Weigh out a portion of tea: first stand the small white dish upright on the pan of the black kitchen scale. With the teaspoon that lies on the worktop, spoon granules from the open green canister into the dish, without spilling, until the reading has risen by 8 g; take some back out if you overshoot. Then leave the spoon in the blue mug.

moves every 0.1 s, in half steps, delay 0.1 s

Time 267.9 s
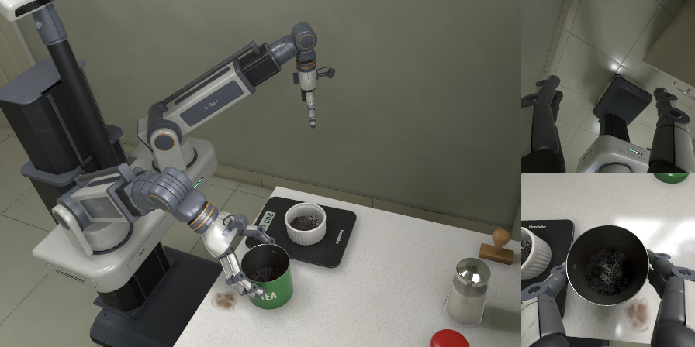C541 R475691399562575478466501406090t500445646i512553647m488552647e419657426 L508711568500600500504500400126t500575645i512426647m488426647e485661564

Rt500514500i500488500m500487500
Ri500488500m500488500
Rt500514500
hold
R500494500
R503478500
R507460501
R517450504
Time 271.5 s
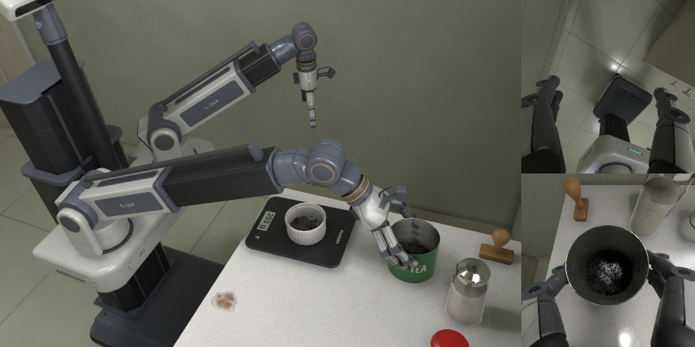C541 R548691408563575478466500406088t500446646i512551647m488551647e487653429 L508711568500600500504500400126t500575645i512426647m488426647e485661564

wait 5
Rt500512500i500490500m500490500
Rt500505500i500496500m500496500
Rt500499500i500501500m500501500
Rt500498500i500502500m500502500
Rt500497500i500503500m500503500
Rt500496500i500504500m500504500
Rt500492500i500509500m500510500
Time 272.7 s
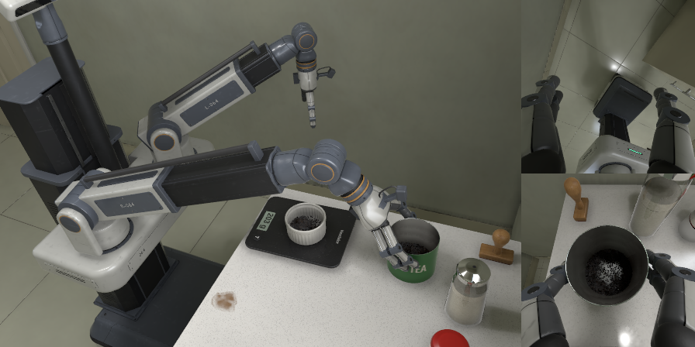C541 R548691408562575478466500406093t500443646i512553647m488553647e487653429 L508712568500600500504500400126t500575645i512426647m488426647e485661564

hold
Rt500496500
hold
hold
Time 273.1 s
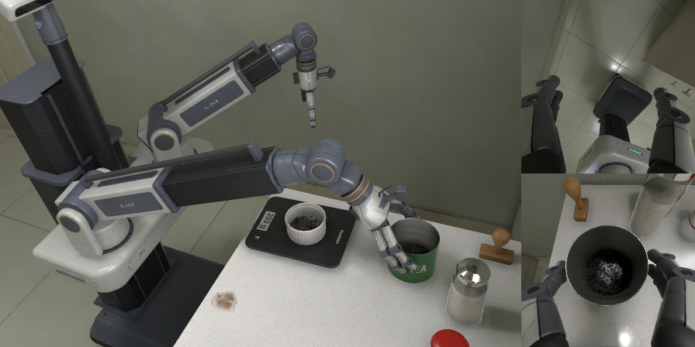C541 R548691408562575478466500406110t500435646i512562647m488562647e487653429 L508712568500600500504500400126t500575645i512426647m488426647e485661564

Ri500501500
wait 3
R497484500
R493468502
R489450504
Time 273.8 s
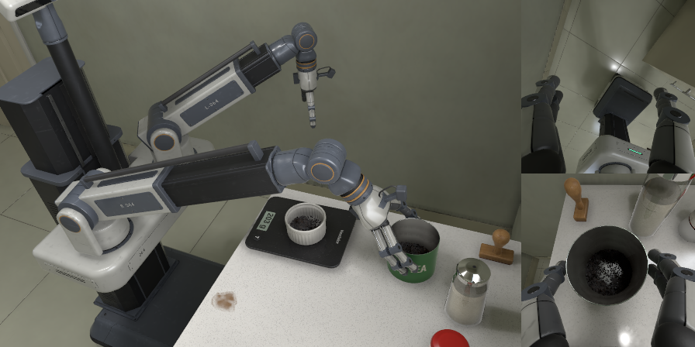C541 R548690408562575478466500406110t500435646i512563647m488563647e487652429 L508712568500600500504500400126t500575645i512426647m488426647e485661564

R486438504
R478430507502500504500
R464428511503500508500
R449428517504500511500
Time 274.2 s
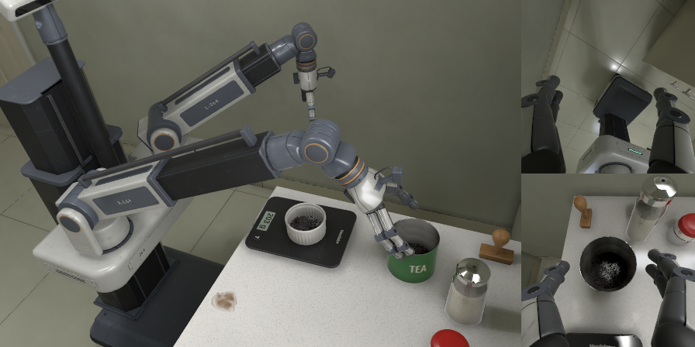C541 R545678409561576478466500406110t500435646i512563647m488563647e485641430 L508712568500600500504500400126t500575645i512426647m488426647e485661564

R438430520505500515500
R434434522507500516500
R438438520507500516500
R449450517504500514500
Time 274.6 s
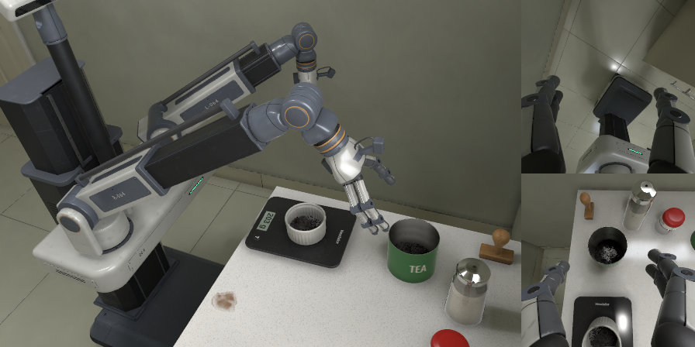C541 R533664414554582481466501406110t500435646i512563647m488563647e479625432 L508712568500600500504500400126t500575645i512426647m488426647e485661564

R463462513502500510500
R478480507
hold
R498498499
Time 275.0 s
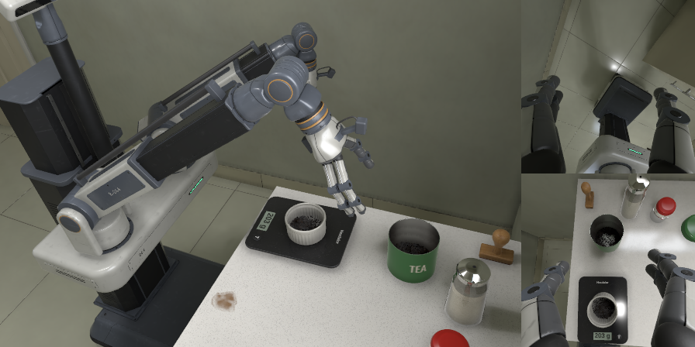C541 R525656417548586483466500406110t500435646i512563647m488563647e475617433 L508712568500600500504500400126t500575645i512426647m488426647e485661564

hold
hold
hold
hold
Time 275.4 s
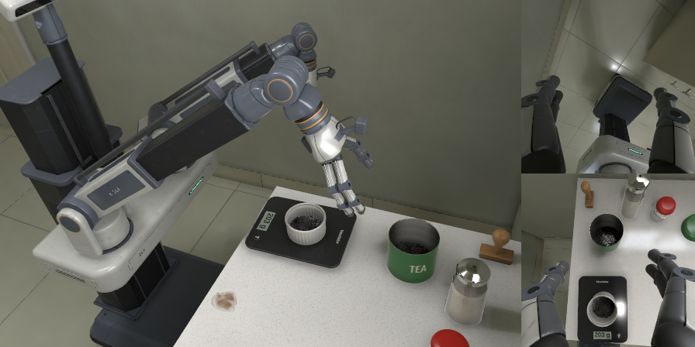C541 R525656416548586483466500406110t500435646i512563647m488563647e475617433 L508712568500600500504500400126t500575645i512426647m488426647e485661564

hold
hold
hold
hold
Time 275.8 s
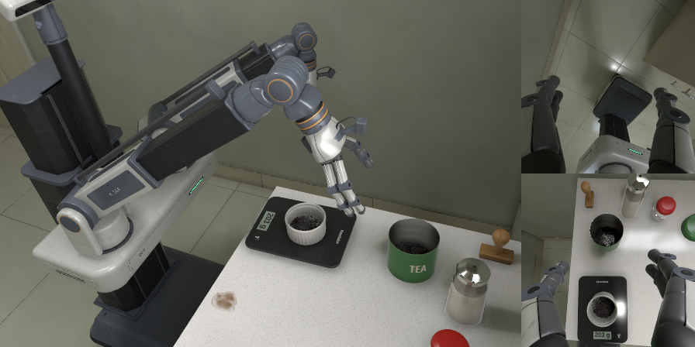C541 R525656416548586483466500406110t500435646i512563647m488563647e475617433 L508712568500600500504500400126t500575645i512426647m488426647e485661564

hold
hold
hold
hold
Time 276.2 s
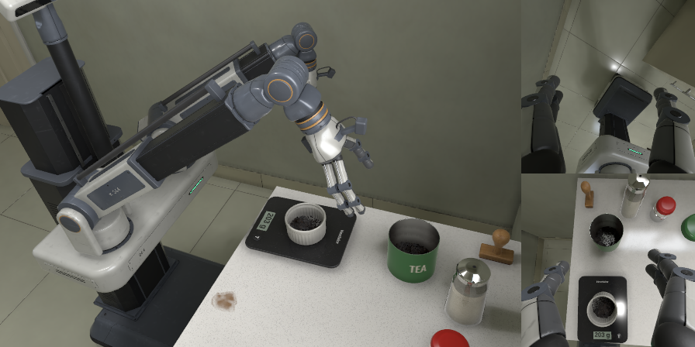C541 R525656416548586483466500406110t500435646i512563647m488563647e475617433 L508712568500600500504500400126t500575645i512426647m488426647e485661564

done
